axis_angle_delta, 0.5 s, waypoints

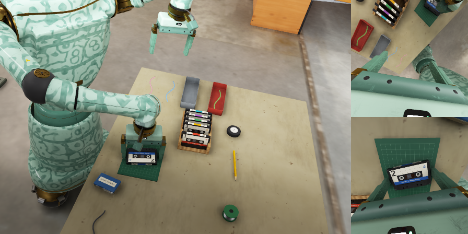R 612 -12 17, -1 0 -100, -62 -78 0, 110. L 479 187 282, -4 -11 -99, -44 -89 12, 110. Camera 1150 -480 854, -49 55 -67, 66 74 12

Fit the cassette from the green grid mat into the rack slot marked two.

right position: 0.0 0.0 0.6; rotation: -0.17 -0.89 0.42 0.6; gripper: 9.1
left position: 0.1 -0.3 0.0; rotation: -0.31 -0.07 -0.95 0.8
